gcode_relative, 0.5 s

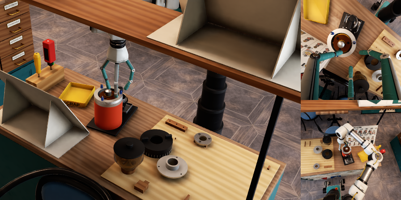R 554 -202 1052, 1 1 -100, -7 100 1, 64, tips 0 -38 200, 33 19 199, -33 19 199. Base. Camera 1653 625 1991, -70 -42 -58, -55 83 6

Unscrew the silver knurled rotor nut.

G91 G1 X-7.9 Y-31.6 Z0.9 A-0.1 B-0.1 C-13.4 S63.7
